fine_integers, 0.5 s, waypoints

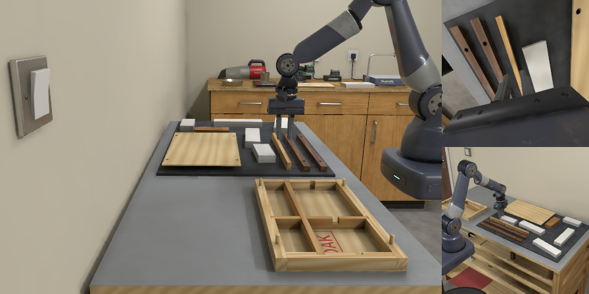R 492 -50 87, 0 1 -100, 100 1 0, 23. Base. Camera 694 1245 409, 0 -96 -27, -100 0 1
49220,-4952,8654,-22058,-22257,-57,2290,0,0,0

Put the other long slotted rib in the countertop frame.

48958,-12247,7132,-22080,-22274,3,2294,-3,13,-1
